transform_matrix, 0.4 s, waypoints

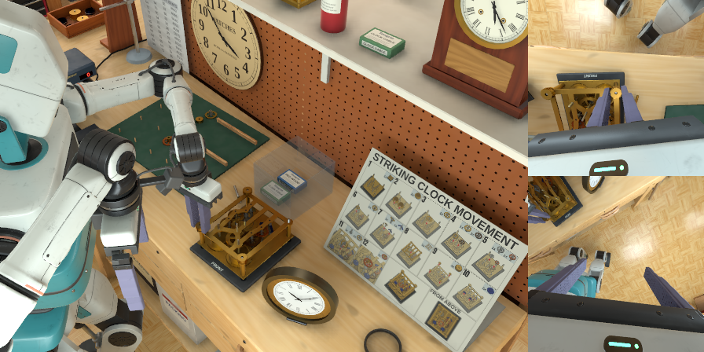R 301 -265 412, 0 0 -100, 0 -100 0, 128. L 385 90 103, 0 0 -100, -74 67 0, 24. Base. Camera 465 -866 1199, 6 71 -70, 100 -10 -1
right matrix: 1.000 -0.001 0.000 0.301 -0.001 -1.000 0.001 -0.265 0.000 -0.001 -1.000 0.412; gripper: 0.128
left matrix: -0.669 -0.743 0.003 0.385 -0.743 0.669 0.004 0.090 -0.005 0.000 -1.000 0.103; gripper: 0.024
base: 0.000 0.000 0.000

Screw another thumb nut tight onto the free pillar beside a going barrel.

right matrix: 1.000 -0.001 0.000 0.302 -0.001 -1.000 0.001 -0.264 0.000 -0.001 -1.000 0.411
left matrix: -0.990 -0.138 -0.001 0.384 -0.138 0.990 0.003 0.090 0.000 0.003 -1.000 0.103; gripper: 0.009
base: 0.000 0.000 -0.001
